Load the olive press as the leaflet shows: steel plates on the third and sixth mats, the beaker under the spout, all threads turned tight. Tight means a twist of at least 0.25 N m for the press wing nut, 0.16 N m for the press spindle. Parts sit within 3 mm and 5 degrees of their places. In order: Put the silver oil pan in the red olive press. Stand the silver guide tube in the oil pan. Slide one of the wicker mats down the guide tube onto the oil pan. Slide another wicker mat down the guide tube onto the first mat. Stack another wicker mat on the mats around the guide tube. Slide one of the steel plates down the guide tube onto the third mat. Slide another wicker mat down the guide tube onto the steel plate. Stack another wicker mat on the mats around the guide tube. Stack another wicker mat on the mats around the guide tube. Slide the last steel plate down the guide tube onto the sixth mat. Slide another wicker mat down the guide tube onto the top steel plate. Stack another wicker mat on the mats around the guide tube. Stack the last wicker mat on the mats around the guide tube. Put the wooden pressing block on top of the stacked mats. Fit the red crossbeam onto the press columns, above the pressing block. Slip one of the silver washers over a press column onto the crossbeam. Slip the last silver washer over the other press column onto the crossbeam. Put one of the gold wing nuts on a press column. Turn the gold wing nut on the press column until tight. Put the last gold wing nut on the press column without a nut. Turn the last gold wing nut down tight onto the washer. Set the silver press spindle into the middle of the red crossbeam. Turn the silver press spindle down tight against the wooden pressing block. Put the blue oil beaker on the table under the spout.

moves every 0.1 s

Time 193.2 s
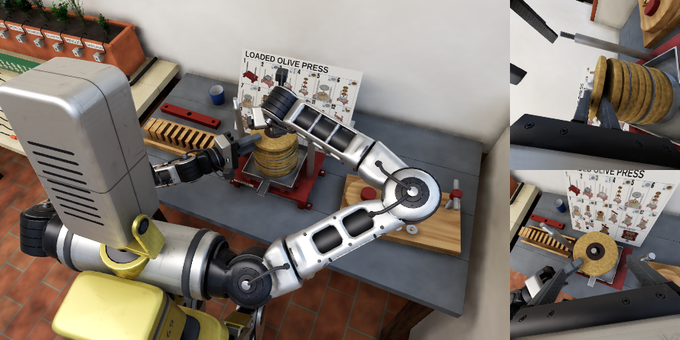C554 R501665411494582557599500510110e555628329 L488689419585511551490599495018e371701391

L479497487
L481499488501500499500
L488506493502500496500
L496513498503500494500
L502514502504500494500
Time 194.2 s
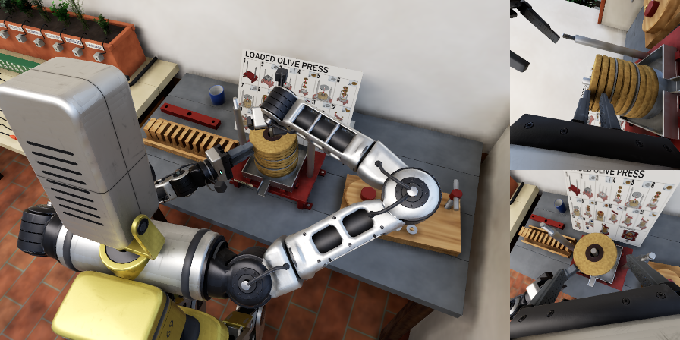C554 R501665411494582557599500510110e555628329 L483694416586499551500600501018e367711379

L504500503
hold
hold
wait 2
R509511489496504500500 L490500493
R520523478491508501500 L480500485
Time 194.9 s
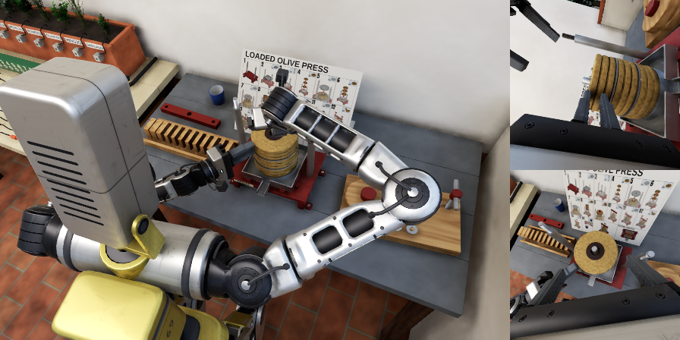C554 R501666411494582557600500510110e556628328 L484694417586500551500600501018e366712378

R529529476489509501500 L481500477501500501500
R534531479489510501460 L488500471e487504486
R538532484489510501460 L493501468500500500500
R540531488489509501460 L495500469499500499500
R540531492489509501488 L497500480
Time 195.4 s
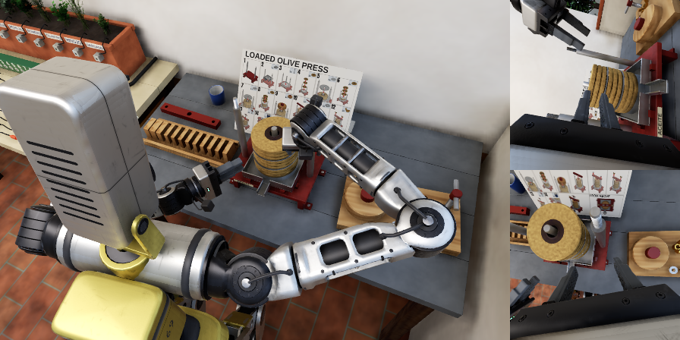C554 R521684399501593538599503490065e560637318 L475694400586500551499600501018e359715369

R540531493489509501500
R540531495490509501500
R540531495490508501500
R540530496490508501500
R540531496491508501500e500503502
